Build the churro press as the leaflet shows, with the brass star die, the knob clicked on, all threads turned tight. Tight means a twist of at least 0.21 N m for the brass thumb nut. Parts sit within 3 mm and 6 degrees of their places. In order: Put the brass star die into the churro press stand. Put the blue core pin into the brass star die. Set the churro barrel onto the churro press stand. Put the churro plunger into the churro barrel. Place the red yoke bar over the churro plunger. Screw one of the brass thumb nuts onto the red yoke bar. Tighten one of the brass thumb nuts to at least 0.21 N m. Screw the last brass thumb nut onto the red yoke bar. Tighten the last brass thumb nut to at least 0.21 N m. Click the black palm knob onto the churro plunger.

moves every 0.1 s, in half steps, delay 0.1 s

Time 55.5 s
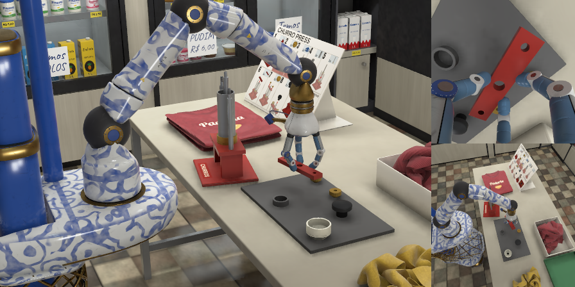C522 R550683682501600501583499555037t500474647i522514647m477515648e480582668

R489394507499508502500
R488394508499510502500
R484396510500510500500
R479398513500510500500
R470398517499510502500
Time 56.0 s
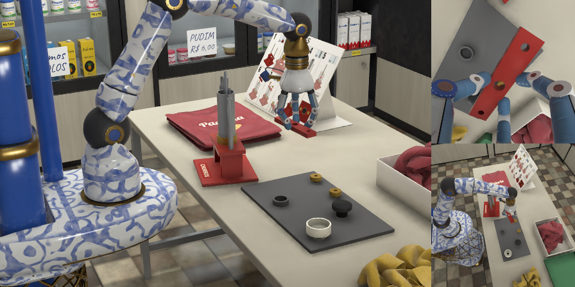C522 R545654684501600501588499548037t500474647i522514647m477515648e468574665

R465404520500512503500
R457408527502512501500
R448414532500512500500
R435426537499514502500
R426440543499514502500
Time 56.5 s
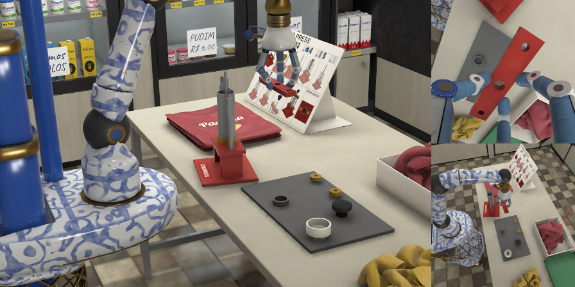C522 R532631692501600501593499537037t500474647i522514647m477515648e456568663

R418458549500514503500
R412474549502514501500
R408484551500512500500
R407488553499510502500
R410492553500508503500
